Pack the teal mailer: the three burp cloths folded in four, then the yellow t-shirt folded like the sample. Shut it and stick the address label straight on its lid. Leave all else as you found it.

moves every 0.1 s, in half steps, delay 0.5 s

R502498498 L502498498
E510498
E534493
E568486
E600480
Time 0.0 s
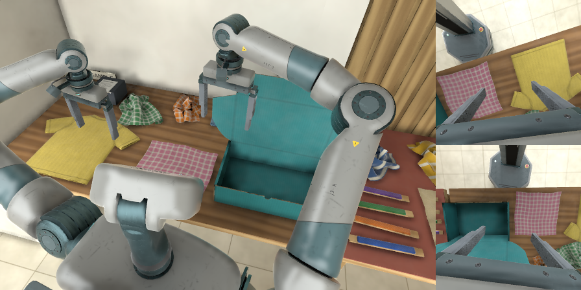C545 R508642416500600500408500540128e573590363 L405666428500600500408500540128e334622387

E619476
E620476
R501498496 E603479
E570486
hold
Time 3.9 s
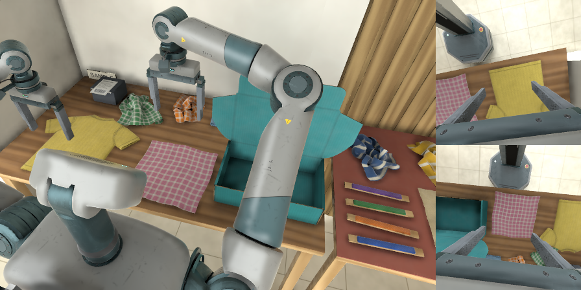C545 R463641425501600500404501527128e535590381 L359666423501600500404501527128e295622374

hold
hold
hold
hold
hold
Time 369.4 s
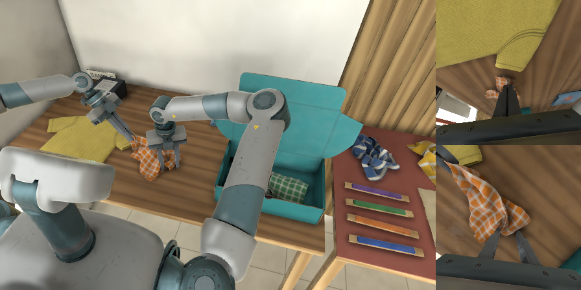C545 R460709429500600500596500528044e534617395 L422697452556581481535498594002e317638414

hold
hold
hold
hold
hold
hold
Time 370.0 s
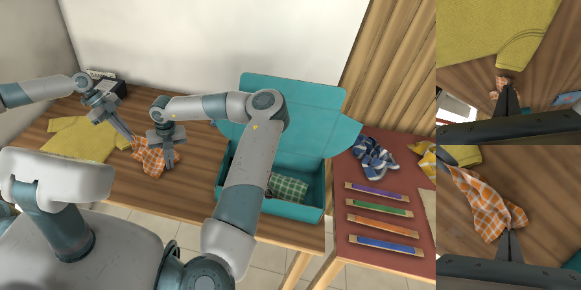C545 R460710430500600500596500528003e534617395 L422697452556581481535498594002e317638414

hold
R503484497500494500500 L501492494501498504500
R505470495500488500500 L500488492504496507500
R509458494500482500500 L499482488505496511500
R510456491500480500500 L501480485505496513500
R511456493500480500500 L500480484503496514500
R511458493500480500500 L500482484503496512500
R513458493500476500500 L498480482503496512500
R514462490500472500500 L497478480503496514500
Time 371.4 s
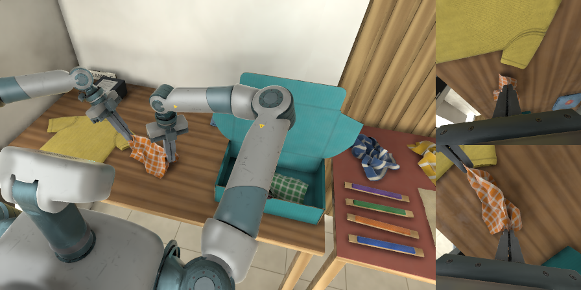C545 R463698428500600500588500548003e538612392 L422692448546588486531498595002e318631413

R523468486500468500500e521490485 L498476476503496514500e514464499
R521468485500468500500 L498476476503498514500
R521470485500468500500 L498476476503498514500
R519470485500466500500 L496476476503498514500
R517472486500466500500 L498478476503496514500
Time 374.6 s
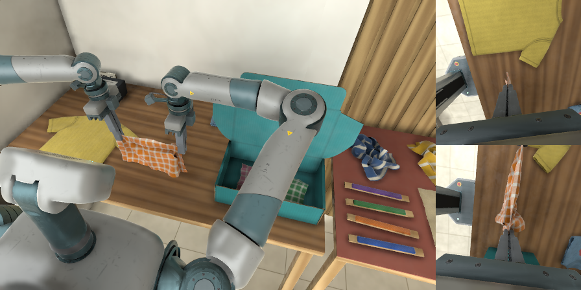C545 R474678419500600500524500597003e551608383 L419678433517598496523500597002e327610412

R518498456 L518498456
R514498464 L516498463
R511500470 L513500468499500502500
R508504475498500500500 L510506475497500505500
R507510480496500501500 L507512480498500507500
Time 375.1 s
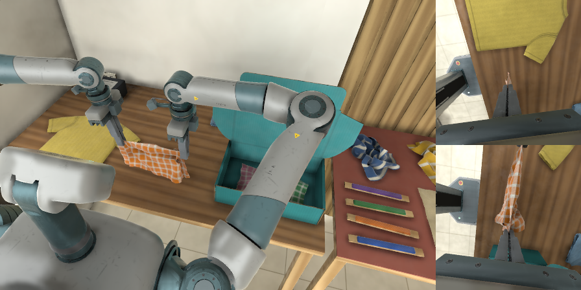C545 R478678411500600500524500597003e557607378 L423678424515599497523500597002e330606412

R506520484494498501500 L504520484496500507500
R503526489494500501500 L502526489496500507500
R499528502492500502500 L498528500496500507500
R496526516492500502500 L495526514493500506500
R493526529492500502500 L493524529493500506500
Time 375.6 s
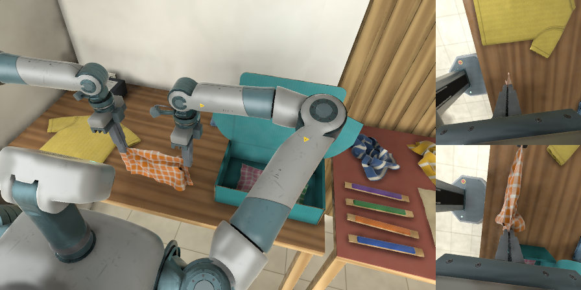C545 R480678404500600500524500597003e560607376 L426678418513599496524501597002e334604413

R493526537492500502500 L491526537493500504500e510520514
R491526537492500502500 L491526539495500503500
R494526534494500501500 L495528536495500503500
R495528532494500501500 L495528532495500503500
R497530532 L497528530495500505500
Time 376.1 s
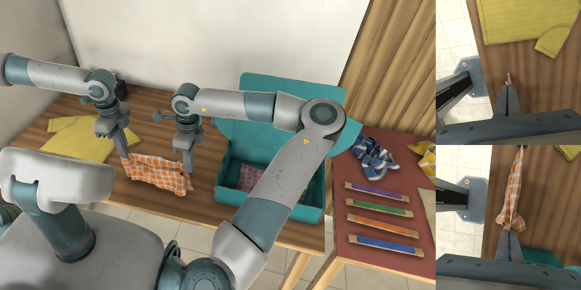C545 R480684405498600495524506597003e560612378 L426684418508599492524506597002e337607416

R497530530496500501500 L497530530495500505500
R497530530496500501500 L497530532
R499530531494500501500 L499530531495500503500
R499532531e484526518 L499530531495500503500
R500534533496500501500e484526518 L499532531
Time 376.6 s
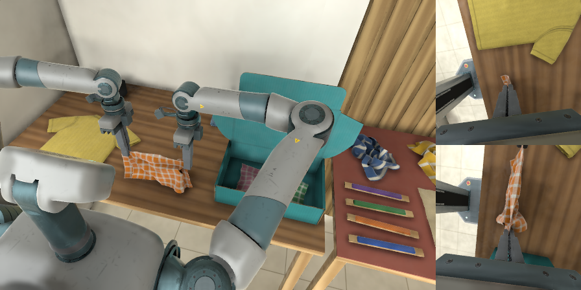C545 R479690412497599489524511596003e557617383 L425690426505599487524511596002e339611419

R500534533496500501500e484526518 L500536533497500503500
R502536534494500501500e482534521 L500536535497500503500
R502536534e484532518 L502536534497500503500
R502534534495500503500 L504534534497500503500
R501530531 L504530532497500503500
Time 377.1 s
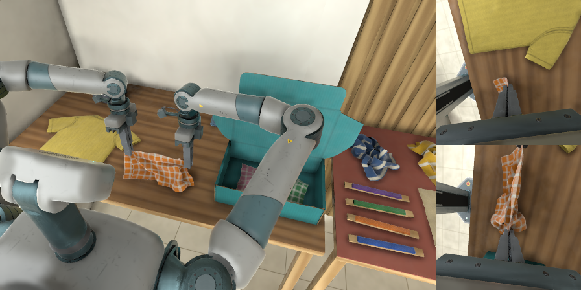C545 R478697419497599485524515596003e554623387 L424697433502599483524516596002e342616423

R503526528 L503526528499500502500
R504524524500500500500 L502522526
R503518522 L501518522500500502500e521508509
R502512518500500500509 L502512518e518506508
R503506514
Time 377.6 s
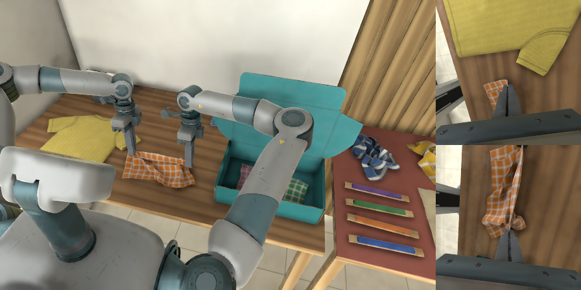C545 R479704427495598481523520595003e550629391 L424705440500598480524519595002e346621426

R504502509500500500512 L501502504
R504496507
R503494505500500500512
R503492505
R504490507500500500504
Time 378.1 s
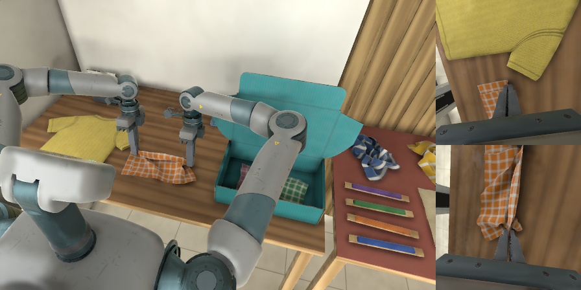C545 R479709432495598480523521595012e548632393 L425709446499598479524521595002e349623427

R505486513
R505480521500500500504
R506474525
R504466524502498500500
R499460515508490500500
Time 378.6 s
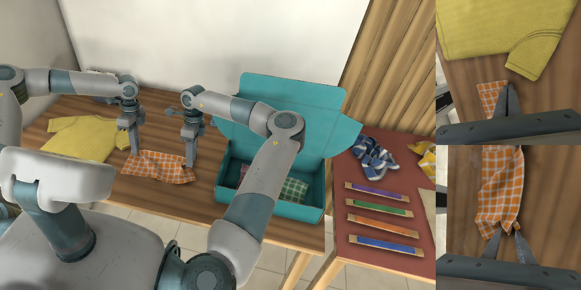C545 R480708434495598480523521595040e548632393 L425709446499598479524520595002e350623428

R493452504512482499500
R484444494516474500500
R476442485516472500503
R480458486513480501500
R487476491
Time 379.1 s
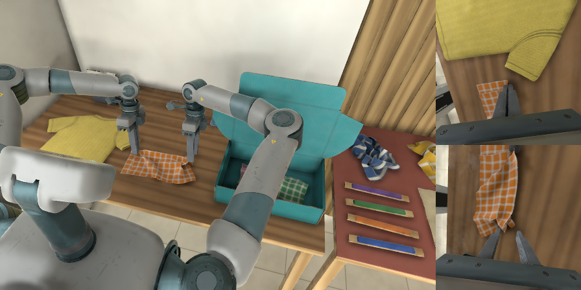C545 R481704439495598480523521595044e546630394 L425709446499598479524520595002e350623428

hold
hold
hold
hold
hold
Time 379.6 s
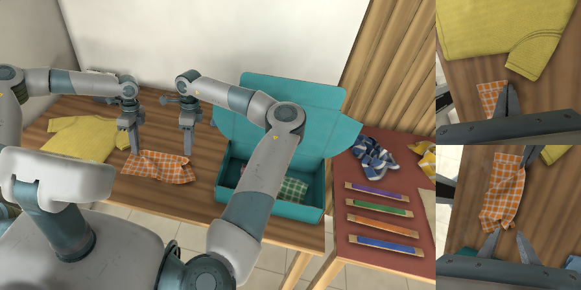C545 R477694438498599490507510599047e546623392 L425709446499598479524520595002e350623428

R502500489504492499500 L502496500500500500513
R503502481506484499500 L501494504500500500528
R505504472508478500500 L503490503
R506506466508476500500e521496487 L502484501502502501507
R507508461510474500500 L501472498507502502500
R506508459510474498500 L501458494513502501507
R506512457508474498500 L502450489517500502500
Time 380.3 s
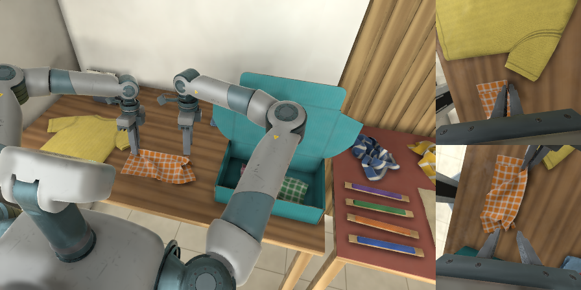C545 R477694437498600491505509599047e547623392 L425709446499598479524521595028e350623428

R505514460508474498500 L502452485517500502500
R504516464504478499500 L504466474515500501500e495466487
R505516468502482500500 L505484464514500499500
R505516472500484500500 L507496451512500497500
R504516474500486500500 L506502441512500497504
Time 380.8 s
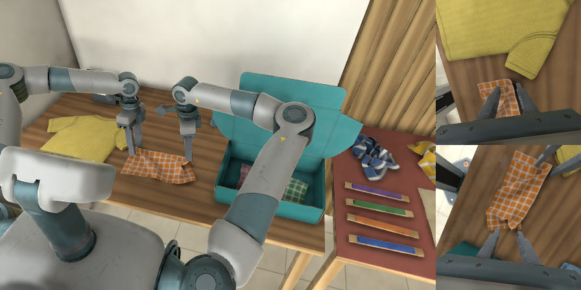C545 R478695430500600497487503599047e552622388 L425704447498599483524517596044e349619426

R503518479500486500500 L506504441512500497500
R502520483500488500500 L505506445510500498500
R501524487500490500500 L504514458
R500526490 L503524468
R500530492500496500500 L503538477500500500500e508514508
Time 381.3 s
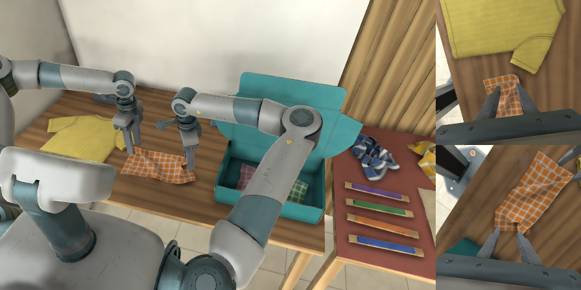C545 R479699423501600500471500596047e555624387 L426700439498600495524505597047e347613423

R501530494500496500500 L502544483e509518510
R501520496 L502534489
R501510498 L501518494
hold
hold
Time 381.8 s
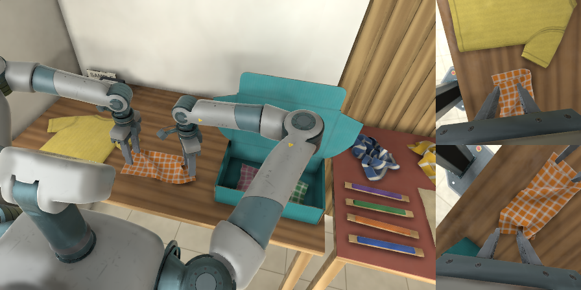C545 R479704420501600500465500594047e556627387 L427703431499600500524500597048e346613423

hold
hold
hold
hold
L498498500
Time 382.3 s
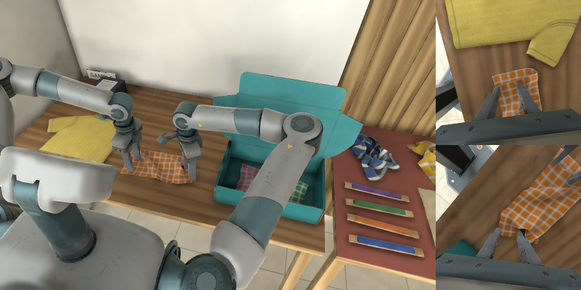C545 R479708420501600500463500593047e556629387 L427708429500600500524500597048e347615424

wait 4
R500502498 L503502497
R500512498 L509510494
R500520498 L511518493
R500524498 L509522494
R500522498 L503520497
R500514498 L501514496
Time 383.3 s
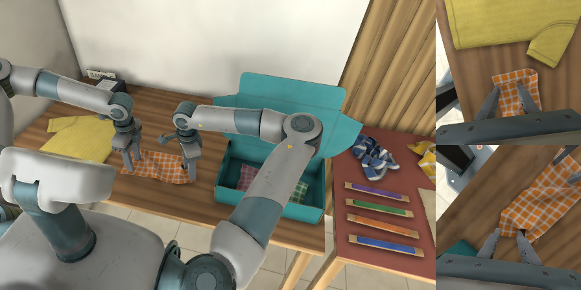C545 R479708420501600500464500593047e557629387 L427708430500600500524500597048e346615424

R501512498500500500497
R501510498
R500506500498500500496 L500508500500500500494
R499506502 L500506502
R499506504498500500493 L501504506500500500493
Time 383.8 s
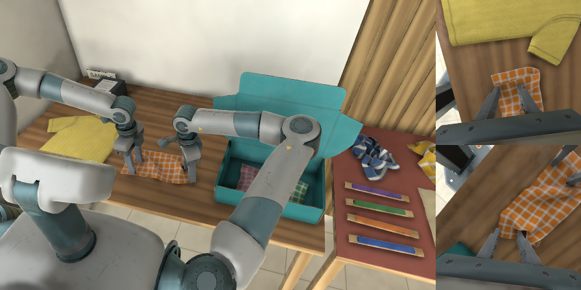C545 R479711420501600501464500593047e557631388 L428711429500600500524500597048e348617425

R498504507 L502504508
R498504507500500500494 L502504508500500500493
R498504507 L502504510
R498504507500500500494 L502504510502500500493
R496504507 L502502510
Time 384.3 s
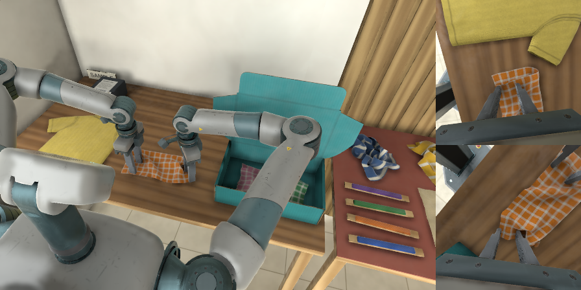C545 R479711420500600500464500593033e556632388 L428711429500600500524500597035e348617425

R496504507500500498494 L502502508500500500493
R496504507 L502504508500500500500
R496504507500500498493 L502504510500500500492
R495504512498500500493 L503504514502500500492
R495504512498500500495 L504504516502500500495
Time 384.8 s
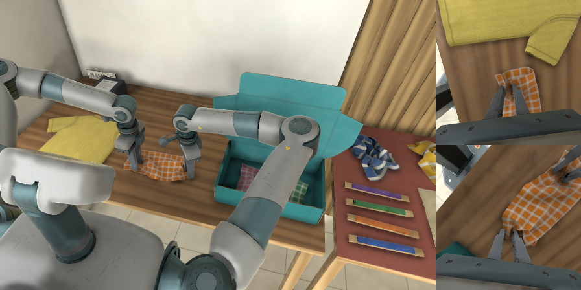C545 R479711422500600501464499593021e556632388 L429711431500600500524500597022e349617425

R496506509
hold
hold
hold
hold
